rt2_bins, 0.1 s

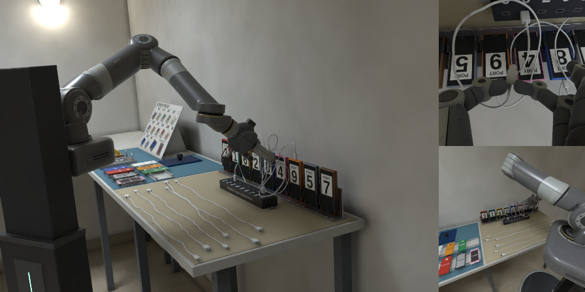R 480 -469 169, 65 -39 -65, 60 79 12, 8, tips 0 -19 159, 30 94 176, 0 13 161, -30 107 171. Base. Camera -991 -1081 537, 86 47 -19, 46 -88 -7

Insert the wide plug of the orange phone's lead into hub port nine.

0 126 128 111 127 128 129 255 128 128 128 128 128 128 128 128 128 128 128 128 128 128 128
